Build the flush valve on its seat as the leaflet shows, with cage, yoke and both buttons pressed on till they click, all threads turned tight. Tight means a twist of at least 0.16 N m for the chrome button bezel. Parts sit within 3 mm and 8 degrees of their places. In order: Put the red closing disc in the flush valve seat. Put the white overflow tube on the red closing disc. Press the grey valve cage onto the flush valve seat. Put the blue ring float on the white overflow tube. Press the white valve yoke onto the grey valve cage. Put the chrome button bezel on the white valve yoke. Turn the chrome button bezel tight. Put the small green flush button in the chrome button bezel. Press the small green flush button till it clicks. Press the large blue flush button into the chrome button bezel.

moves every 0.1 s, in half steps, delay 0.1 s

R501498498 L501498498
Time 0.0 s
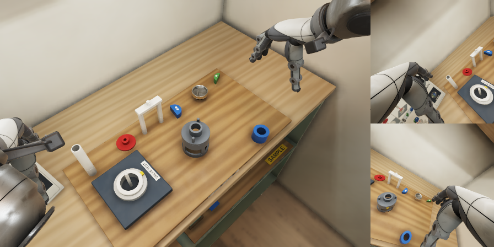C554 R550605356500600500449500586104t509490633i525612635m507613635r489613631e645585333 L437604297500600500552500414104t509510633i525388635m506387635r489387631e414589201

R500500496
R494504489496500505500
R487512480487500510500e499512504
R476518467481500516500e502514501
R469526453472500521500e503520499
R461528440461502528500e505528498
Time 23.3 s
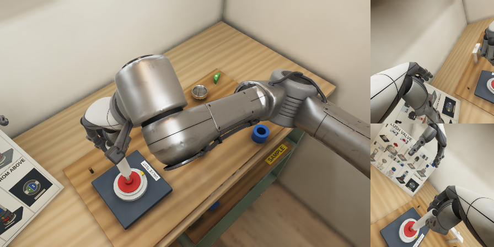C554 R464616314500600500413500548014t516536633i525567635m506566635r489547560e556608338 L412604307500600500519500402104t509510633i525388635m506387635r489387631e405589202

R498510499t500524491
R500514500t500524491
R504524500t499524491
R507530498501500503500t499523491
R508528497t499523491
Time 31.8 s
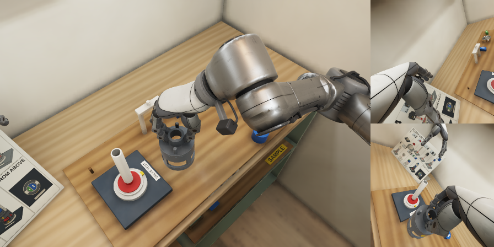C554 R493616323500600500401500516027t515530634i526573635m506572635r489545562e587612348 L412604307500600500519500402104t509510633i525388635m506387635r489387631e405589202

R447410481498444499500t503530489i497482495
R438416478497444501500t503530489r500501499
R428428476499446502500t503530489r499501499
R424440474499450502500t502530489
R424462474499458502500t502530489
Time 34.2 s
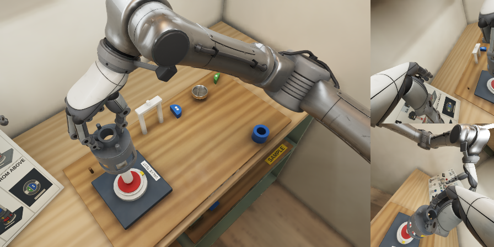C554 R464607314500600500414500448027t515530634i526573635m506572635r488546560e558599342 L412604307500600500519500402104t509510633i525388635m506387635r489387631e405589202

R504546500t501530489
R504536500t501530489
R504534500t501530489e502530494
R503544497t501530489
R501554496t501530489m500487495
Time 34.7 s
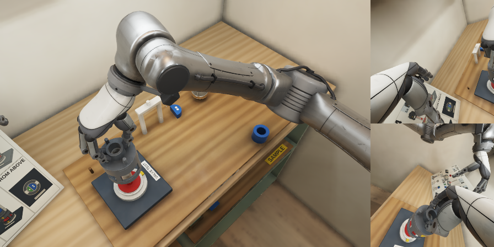C554 R464621314500600500414500448027t515529634i526573635m506572635r488546560e561610341 L412604307500600500519500402104t509510633i525388635m506387635r489387631e405589202

R503558497t501530489
R503558497t501530489
R503546497t501530489
R503534499t501530489
R504526500t501530489
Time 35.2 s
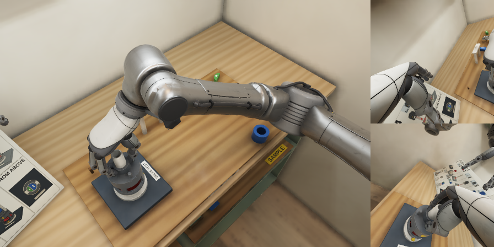C554 R464635314500600500414500448027t515529634i526573635m507572635r488546560e564619339 L412604307500600500519500402104t509510633i525388635m506387635r489387631e405589202

R504522501t501530489
R504520501t501530489
R502520501t501530489
R504524500t501530489
R504530500t501531489
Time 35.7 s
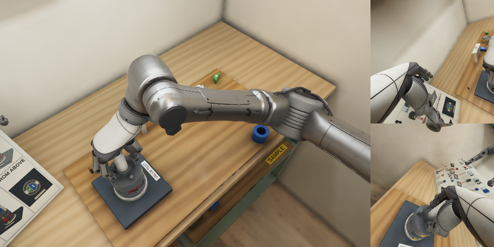C554 R464639314499600500414499448027t515529634i526572635m507572635r488546560e565621338 L412603307500600500519500402104t509510633i525388635m506387635r489387631e405589202

R504530501t503531489i498484496m500486495
R504528500t503531489
R504522500t503531489
R504514500t503531489
Rt503531489
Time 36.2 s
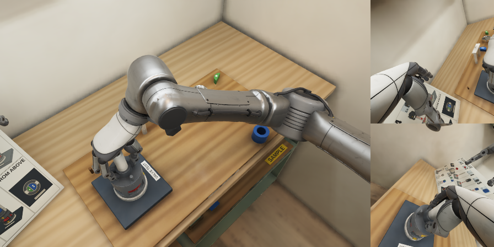C554 R464639315500600500414500449027t515529634i526572635m507572635r488546560e564622338 L412604307500600500519500402104t509510633i525388635m506387635r489387631e405590202

Rt503531489
Rt503531489
Rt503531489
R505512498t503531489
R505502498t503531489
R505496498t502524493i498488497m499489496
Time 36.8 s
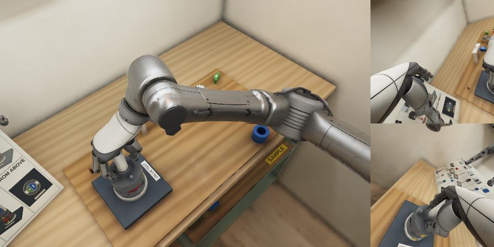C554 R464639315500600500414499449027t515529634i526572635m507572635r488546560e565622338 L412604307500600500519500402104t509510633i525388635m506387635r489387631e405589202

R505498498t501508498i499496499m500496499
R505502498t500499500i500500499m500500499
Ri500501500m500501500
hold
Rt500499500i500501500m500501500
Rt500497500i500502500m500502500
Rt499493500i500506500m500507500r500499503
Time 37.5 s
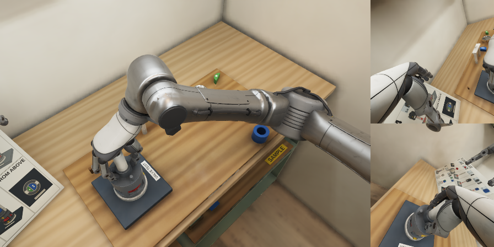C554 R464639314500600500414500448032t515527634i526575635m507575635r488546560e565621338 L412603307500600500519500402104t509510633i525388635m506387635r489387631e405589202

Rt499493500i499507500r501499506
Rt499494500i499507500m500504500r500499507
R504498500t499496500i499506500r500499506
R503480499t499493500i500508500m500503500r500499505
R503458499t499493500i500509500m500507500
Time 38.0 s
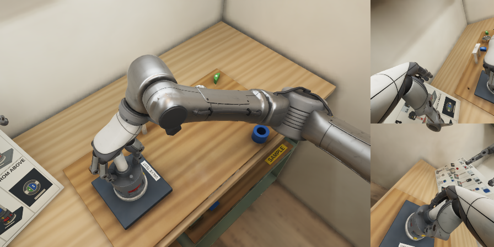C554 R464639314500600499414500448046t513519634i525583635m507581635r489544568e564621339 L412604307500600500519500402104t509510633i525388635m506387635r489387631e405589202

R503440499i500505500m500507500r501499502
R503432499m500505500
R503432499i500499500r500500501
R504432500
R509438504500502500500
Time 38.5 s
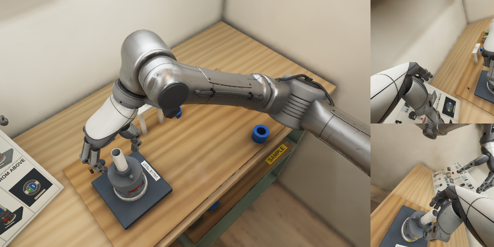C554 R464624314500600500414500448060t512513634i525589635m507588635r490543571e562612340 L412603307500600500519500402104t509510633i525388635m506387635r489387631e405589202

R522446509500506500500
R550464520500512500500
R576484530500516500500
R592504538500520500500
R597520542500522500500
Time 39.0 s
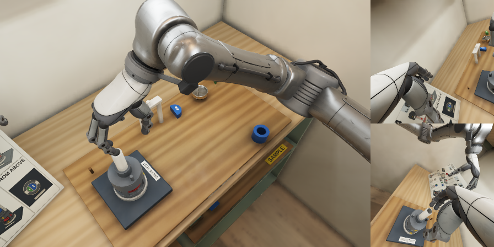C554 R476613319500600500410500457060t512513634i525589635m507589635r489544571e574609346 L412603307500600500519500402104t509510633i525388635m506387635r489387631e405589202

R598530541500524500500
R596534540498526499500e597538506
R596536540499528497500e601542499
R596540540499528497500
R596544540501528498500
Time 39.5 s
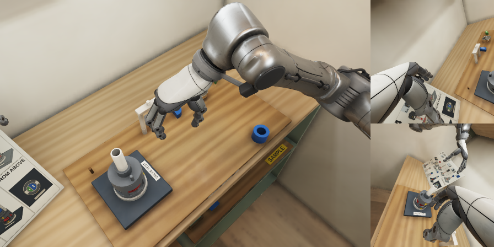C554 R499620329499600500403499478060t512513634i525589635m507589635r489544571e597617348 L412604307500600500519500402104t509510633i525388635m506387635r489387631e405589202

R593544541501528498500
R594546539499528497500
R592548538498530499500
R590548538500528500500
R590548538501526498500e595524456
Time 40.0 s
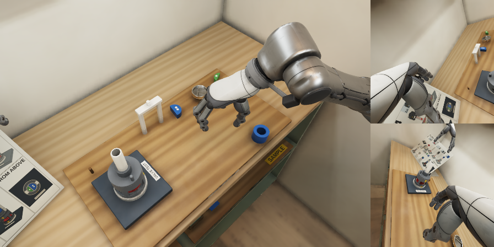C554 R526634341499600499400499507060t512513634i525589635m507589635r489544571e632626339 L412603307500600500519500402104t509510633i525388635m506387635r489387631e405589202

R589550537501524498500e590522452
R587552534501524498500e587518448
R583554535501522498500e579514447
R576552532501518498500e567512449
R552542520501510498500
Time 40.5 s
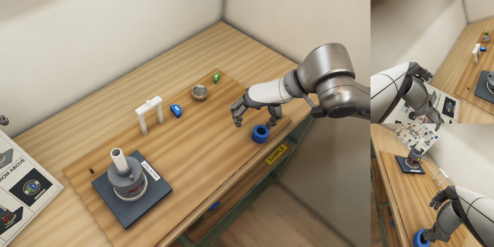C554 R549648351499600500404500528060t512513634i525589635m507589635r489544571e655631324 L412603307500600500519500402104t509510633i525388635m506387635r489387631e405589202

R527530508501506498500
R509518504
R504506501
R503500499
hold
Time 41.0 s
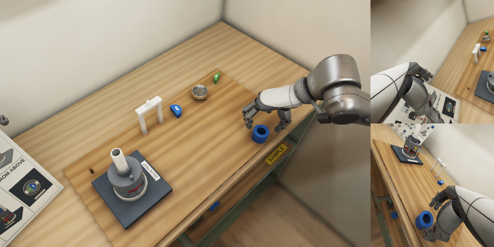C554 R555654354500600500405500532060t512513634i525589635m507589635r489544571e658632321 L412604307500600500519500402104t509510633i525388635m506387635r489387631e405590202

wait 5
R499500497
hold
hold
hold
R499512497
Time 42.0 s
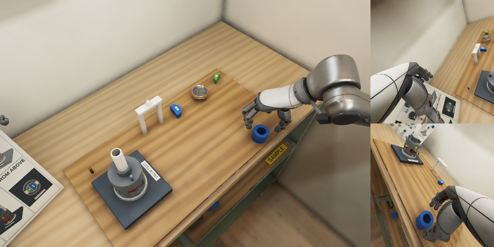C554 R555654353500600500405500532060t512513634i525589635m507589635r489544571e658632321 L412603307500600500519500402104t509510633i525388635m506387635r489387631e405590202

R499526497t500502500i500498500m500498500
R499532497t501506500i500495500m500495500
R501528498t501509500i500492500m500492500
R501518498t502511500i500490500m500490500
Rt502510500i500489500m500489500
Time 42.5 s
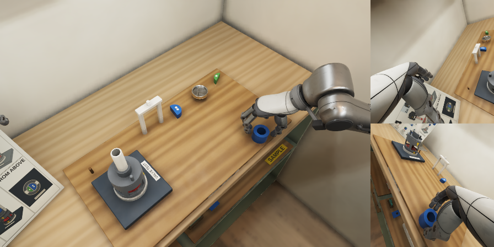C554 R554660353500600500405500532050t513518634i525584635m507584635r489544571e658635319 L412603307500600500519500402104t509510633i525388635m506387635r489387631e405590202

Rt500501500i500499500m500499500
Rt500508498i500498499m500497498r500500498
Rt501518496i499495498m499494497r500500497
Rt501520495i499492498m499491497r500500497
R501494498t501520495i499490498m500489497r500500497
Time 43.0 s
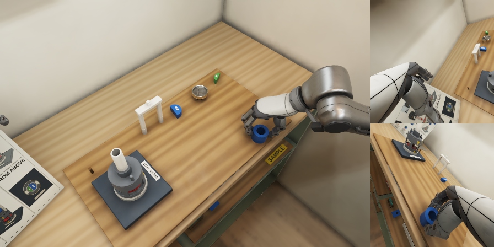C554 R554661353500600500405500532039t514524634i526578635m507580635r489544569e658636319 L412603307500600500519500402104t509510633i525388635m506387635r489387631e405590202

R498474495t501519495m500488497r500500497
R488452491t501519496r500500497
R465432484t501519496r500500497
R444422474t501519495m500489497r500501497
R428424465t501520495r500501497
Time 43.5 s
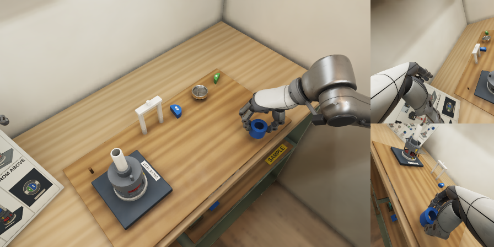C554 R547648350500600500405500532038t514524634i526577635m507579635r489544564e651631327 L412603307500600500519500402104t509510633i525388635m506387635r489387631e405590202

R420430462t501520495r500501497e404488559
R417436461499500502500t501520495r500501498e395492553
R415440460t501520495r500501498
R411444459t501520495r500502499
R411446459t501520495
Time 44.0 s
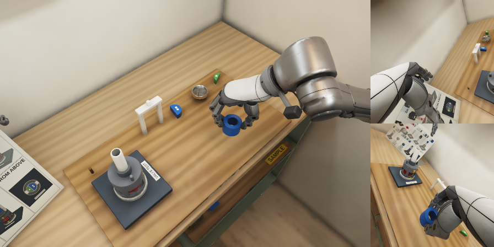C554 R524632340500600500405500532038t514524634i526577635m507579635r489546560e623627341 L412603307500600500519500402104t509510633i525388635m506387635r489387631e405589202

R411450459t501520495
R410452456t501520495
R410454456t501520495
R410456456t501520495
R407460457t501520495
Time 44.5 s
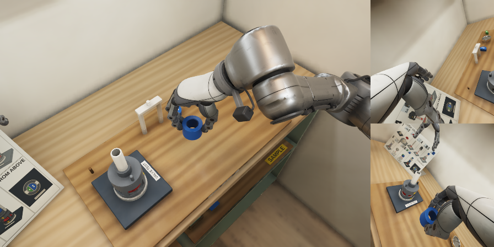C554 R499619329501600500405501532038t514524634i526577635m507579635r489547560e592617347 L412604307500600500519500402104t509510633i525388635m506387635r489387631e405589202

R405462456t501520495
R408464455t501520495
R408468455t501520495e398472475
R410476456t501520495
R417486461t501520495
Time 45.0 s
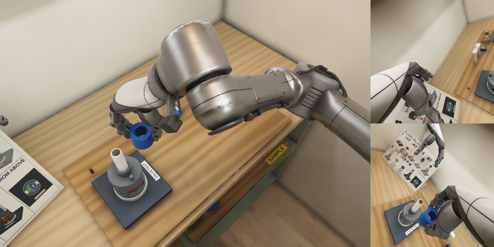C554 R475611318501600500405501532038t514524634i526577635m507579635r489547560e569609344 L412604307500600500519500402104t509510633i525388635m506387635r489387631e405589202

R442500473t500520495
R469512486t500520495
R491512496t500520495
R501504498t500520495
R503500499t500520495
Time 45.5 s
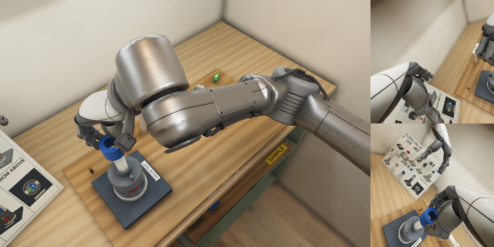C554 R464612314500600500405500532038t514524634i526577635m507579635r489547560e556607339 L412603307500600500519500402104t509510633i525388635m506387635r489387631e405589202

Rt500520495
Rt500520495
Rt500520495
Rt500520495
Rt500520495
Rt500520495
Rt500520495
Rt500520495
Rt500520495
R504498500t500520495
Rt500520495
R504498500t500520495
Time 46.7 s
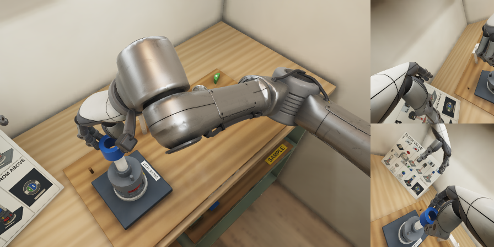C554 R464613314500600500405500532038t514524634i526577635m507579635r489547560e557608339 L412604307500600500519500402104t509510633i525388635m506387635r489387631e405589202

Rt500520495
Rt500520495
Rt500520495
R504500500t500520495
R504506500t500520495
R504512500t500520495
R504518500t500520495
R505528498t500520495
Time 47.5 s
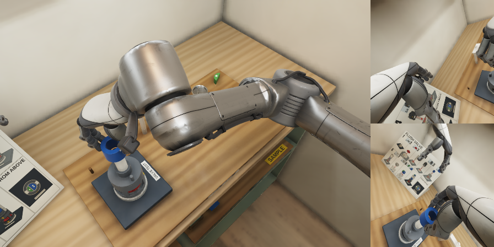C554 R464615314500600500405500532038t514524634i526577635m507579635r489547560e557609339 L412604307500600500519500402104t509510633i525388635m506387635r489387631e405589202

R503538497t500520495
R503546499t500520495
R503546499t500520495
R504542500t500520495
R504532500t500520495
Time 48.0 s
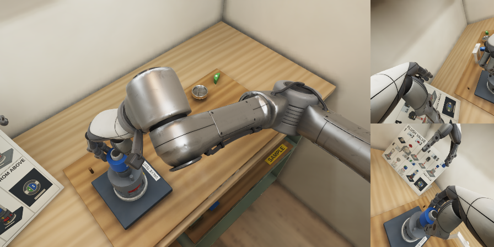C554 R464627314500600500405500532038t514524634i526577635m507579635r489547560e560617338 L412604307500600500519500402104t509510633i525388635m506387635r489387631e405589202

R503520499t500520495
R503506499t500520495
Rt500520495
Rt500520495
Rt500520495
Rt500510498i499495499m500495498
Rt500499500i500499500m500499500
